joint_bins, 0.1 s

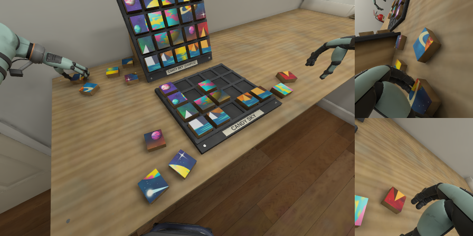R joints 85 81 -44 77 104 -85 42, 677 -415 85, 0 0 -100, 100 0 0, 61, tips 12 2 105, 18 76 105, 4 76 105. L joints 90 65 -40 28 140 -105 -70, 696 463 19, 33 7 -94, -19 98 0, 52, tips 13 -7 105, 18 -71 105, 3 -70 105. Torso joints 98. Base. Head 4 32. Camera 259 7 332, 61 6 -79, 7 -100 -3

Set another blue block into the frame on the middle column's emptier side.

128 128 128 128 128 128 128 195 128 128 128 128 128 128 128 128 128 128 128 128 128 128 128 128 138 127 127 128 128 129 128 128 129 128 128 128 128 128 128 128
